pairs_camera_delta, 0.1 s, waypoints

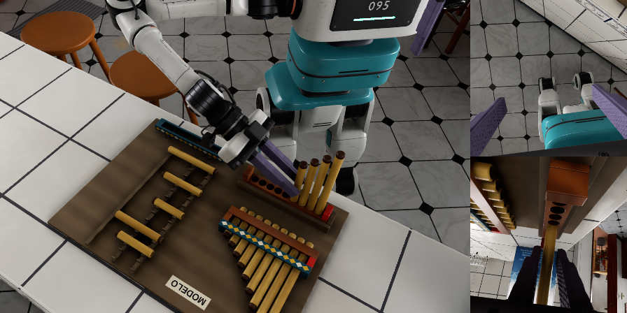R 126 60 819, 72 68 13, 51 -65 56, 23. L 439 -230 813, -4 63 77, -98 11 -14, 128. Base. Camera 1668, 4 -63 -77

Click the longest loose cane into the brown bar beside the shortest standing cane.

R: position x=-15 y=-15 z=-2 rotation rx=+0.1 ry=-0.1 rz=+0.1 | L: position x=+0 y=+0 z=+0 | base forward=+1 left=+0 turn_left=+0.0
